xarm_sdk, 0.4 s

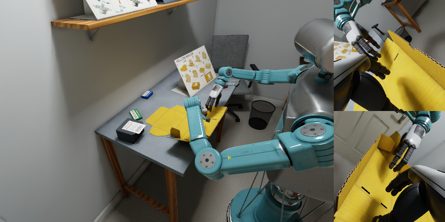R 489 -156 87, 3 10 -99, 24 97 11, 56, tips 16 12 125, 21 81 125, 4 84 125. L 500 24 89, 10 -3 -99, 4 100 -2, 96, tips 15 8 124, 21 -102 125, 4 -102 125. Base. Camera 239 736 734, 44 -67 -60, -85 -52 -5
right.set_servo_cartesian([488.9, -156.4, 86.7, 173.9, 0.2, 166.1])
right.set_gripper_position(492)
right.move_thumb(15.5, 11.8, 124.7)
right.move_index(20.8, 81.0, 125.4)
right.move_middle(4.3, 83.9, 125.4)
left.set_servo_cartesian([499.8, 24.1, 88.9, -178.6, 5.7, 178.0])
left.set_gripper_position(846)
left.move_thumb(14.9, 8.4, 124.2)
left.move_index(21.4, -102.1, 125.4)
left.move_middle(3.9, -102.1, 125.5)
base.move(0.0, 0.0, 0.0)

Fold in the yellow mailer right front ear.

right.set_gripper_position(554)
right.move_thumb(15.5, 7.7, 124.6)
right.move_index(20.9, 85.9, 125.4)
right.move_middle(4.3, 86.0, 125.4)
left.set_servo_cartesian([500.2, 24.0, 22.7, -178.5, 5.9, 178.0])
left.set_gripper_position(844)
left.move_thumb(15.0, 8.0, 124.3)
left.move_index(21.3, -102.1, 125.7)
left.move_middle(4.0, -102.3, 125.4)
base.move(-0.1, -0.1, 0.0)
